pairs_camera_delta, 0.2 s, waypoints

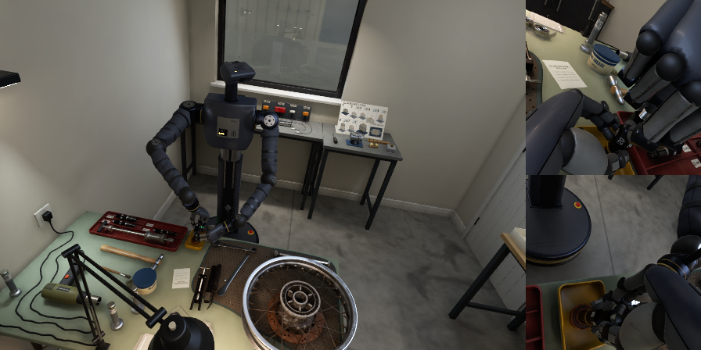R -333 253 1466, -29 88 38, 71 -6 70, 11, tips 16 34 123, 23 59 124, 6 62 125, -10 43 56, -22 42 51. L -334 297 1492, -93 10 35, 26 -50 83, 18, tips 16 -30 124, 24 -63 125, 7 -63 125, -10 -43 56, -22 -42 51. Base. Camera 1157, 11 -83 -54

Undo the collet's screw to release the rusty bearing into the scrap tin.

R: position x=-1 y=+0 z=+0 rotation rx=+0.0 ry=-0.1 rz=+0.2 grip=-11 thumb thumb_x=-1 thumb_y=+25 thumb_z=-11 index index_x=-2 index_y=-12 index_z=-5 middle middle_x=+0 middle_y=-15 middle_z=-8 ring ring_x=+0 ring_y=+0 ring_z=+0 little little_x=+0 little_y=+0 little_z=+0 | L: position x=+0 y=+0 z=+0 rotation rx=+0.0 ry=+0.2 rz=+0.1 grip=-15 thumb thumb_x=+4 thumb_y=-36 thumb_z=-17 index index_x=-3 index_y=+19 index_z=-8 middle middle_x=-1 middle_y=+16 middle_z=-7 ring ring_x=+0 ring_y=+0 ring_z=+0 little little_x=+0 little_y=+0 little_z=+0 | base forward=+0 left=+0 turn_left=+0.0
